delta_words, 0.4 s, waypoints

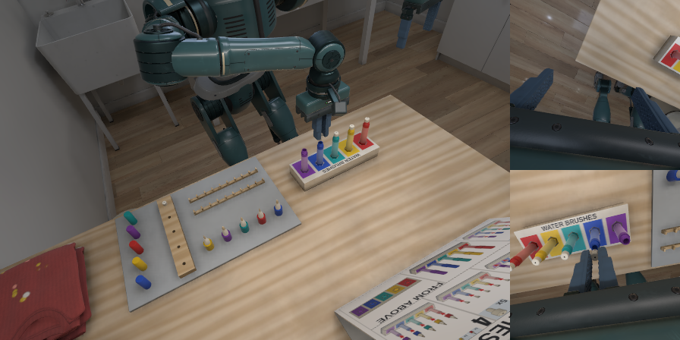R 94 491 527, 0 100 0, -90 0 -43, 10. L 373 396 767, 0 100 0, -78 0 -62, 110. Base. Camera 640, -11 75 65, 99 14 0

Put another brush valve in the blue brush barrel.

R down 10 tipaway 0 close 10 L right 0 B500500500
